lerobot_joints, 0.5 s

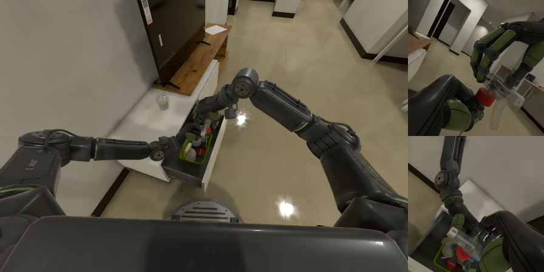R joints 62 26 -60 103 74 -74 -10, 445 6 711, 0 0 -100, 24 97 0, 46, tips 15 16 125, 21 77 126, 4 77 125, -13 78 121, -27 80 109. L joints 62 43 -111 100 87 33 47, 443 1 641, -2 -97 -24, -97 8 -22, 0, tips 15 -43 123, 21 -51 126, 5 -50 124, -12 -49 122, -27 -49 109. Torso joints 181. Base. Camera 93 3 1139, 57 2 -82, 4 -100 0
{"right_j1.pos": 62.0, "right_j2.pos": 26.2, "right_j3.pos": -59.9, "right_j4.pos": 102.6, "right_j5.pos": 74.3, "right_j6.pos": -74.0, "right_j7.pos": -9.9, "right_grip.pos": 48, "right_thumb_x.pos": 15.1, "right_thumb_y.pos": 16.2, "right_thumb_z.pos": 124.8, "right_index_x.pos": 21.5, "right_index_y.pos": 76.9, "right_index_z.pos": 125.8, "right_middle_x.pos": 3.6, "right_middle_y.pos": 77.4, "right_middle_z.pos": 125.5, "right_ring_x.pos": -12.7, "right_ring_y.pos": 77.5, "right_ring_z.pos": 121.4, "right_little_x.pos": -27.3, "right_little_y.pos": 79.6, "right_little_z.pos": 109.1, "left_j1.pos": 62.0, "left_j2.pos": 43.1, "left_j3.pos": -110.6, "left_j4.pos": 100.2, "left_j5.pos": 86.8, "left_j6.pos": 32.6, "left_j7.pos": 47.0, "left_grip.pos": 0, "left_thumb_x.pos": 15.2, "left_thumb_y.pos": -42.9, "left_thumb_z.pos": 123.4, "left_index_x.pos": 21.0, "left_index_y.pos": -51.3, "left_index_z.pos": 125.5, "left_middle_x.pos": 4.7, "left_middle_y.pos": -49.6, "left_middle_z.pos": 124.0, "left_ring_x.pos": -12.2, "left_ring_y.pos": -48.6, "left_ring_z.pos": 121.7, "left_little_x.pos": -27.4, "left_little_y.pos": -48.6, "left_little_z.pos": 109.2, "t1.pos": 181.4, "forward.pos": 0.0, "left.pos": 0.0, "turn_left.pos": 0.0}

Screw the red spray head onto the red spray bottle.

{"right_j1.pos": 61.9, "right_j2.pos": 26.2, "right_j3.pos": -60.0, "right_j4.pos": 102.5, "right_j5.pos": 74.1, "right_j6.pos": -73.8, "right_j7.pos": -9.9, "right_grip.pos": 35, "right_thumb_x.pos": 15.1, "right_thumb_y.pos": 24.2, "right_thumb_z.pos": 124.8, "right_index_x.pos": 21.5, "right_index_y.pos": 70.9, "right_index_z.pos": 125.8, "right_middle_x.pos": 3.6, "right_middle_y.pos": 72.4, "right_middle_z.pos": 125.5, "right_ring_x.pos": -12.7, "right_ring_y.pos": 72.5, "right_ring_z.pos": 121.4, "right_little_x.pos": -27.3, "right_little_y.pos": 74.6, "right_little_z.pos": 109.1, "left_j1.pos": 62.1, "left_j2.pos": 43.1, "left_j3.pos": -110.6, "left_j4.pos": 100.2, "left_j5.pos": 86.9, "left_j6.pos": 32.6, "left_j7.pos": 47.0, "left_grip.pos": 0, "left_thumb_x.pos": 17.2, "left_thumb_y.pos": -59.2, "left_thumb_z.pos": 116.8, "left_index_x.pos": 19.9, "left_index_y.pos": -39.8, "left_index_z.pos": 120.7, "left_middle_x.pos": 4.8, "left_middle_y.pos": -46.7, "left_middle_z.pos": 122.3, "left_ring_x.pos": -12.4, "left_ring_y.pos": -47.4, "left_ring_z.pos": 121.1, "left_little_x.pos": -27.5, "left_little_y.pos": -48.6, "left_little_z.pos": 109.1, "t1.pos": 181.4, "forward.pos": 0.1, "left.pos": -0.1, "turn_left.pos": 0.0}
